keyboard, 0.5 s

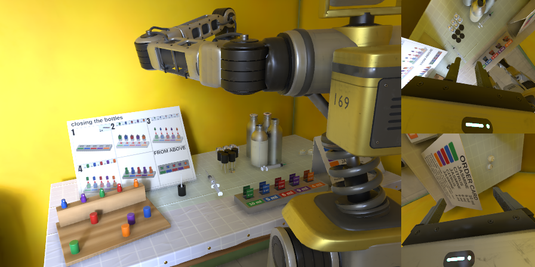R 542 312 1065, -11 93 36, -27 -37 89, 110. L 95 169 1041, 10 98 14, 80 0 -60, 35. Base. Camera 1293, -1 31 95, 100 4 0

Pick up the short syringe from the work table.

R> a46 f10 s16 x25 L> w1
